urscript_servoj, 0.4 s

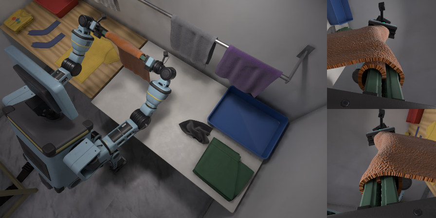R joints 104 9 -5 56 101 -92 -165, 651 -107 413, -2 100 0, 41 1 -91, 3. L joints 103 9 -6 59 99 -89 -163, 651 95 414, 2 -100 -1, -41 -1 91, 3. Torso joints 356. Base. Camera 255 -642 1267, 25 25 -94, 61 -79 -5
servoj([1.8181, 0.1627, -0.0876, 0.9778, 1.7642, -1.6014, -2.8831]) # right
rq_move(247) # right
servoj([1.8005, 0.1509, -0.0981, 1.0287, 1.7362, -1.5568, -2.8498]) # left
rq_move(247) # left
set_torso([0.356])
set_base([0.000, 0.000, 0.0000])

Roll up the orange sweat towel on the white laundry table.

servoj([1.6282, 0.1908, -0.0592, 1.3202, 1.7801, -1.5704, -2.7135]) # right
rq_move(242) # right
servoj([1.6147, 0.1895, -0.0922, 1.3625, 1.7629, -1.5079, -2.6886]) # left
rq_move(243) # left
set_torso([0.358])
